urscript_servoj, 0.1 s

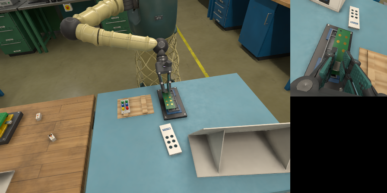R joints 92 39 74 119 -137 -74 -88, 761 -78 77, 64 -2 -77, -2 -100 1, 17. Torso joints 681. Base. Camera 1464 -231 713, -72 3 -69, 14 99 -10
servoj([1.6032, 0.6869, 1.2896, 2.0702, -2.3950, -1.2959, -1.5383])
rq_move(217)
set_torso([0.681])
set_base([0.000, 0.000, 0.0000])

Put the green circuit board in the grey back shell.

servoj([1.6039, 0.6768, 1.2893, 2.0649, -2.3918, -1.2984, -1.5301])
rq_move(255)
set_base([0.000, 0.000, 0.0005])
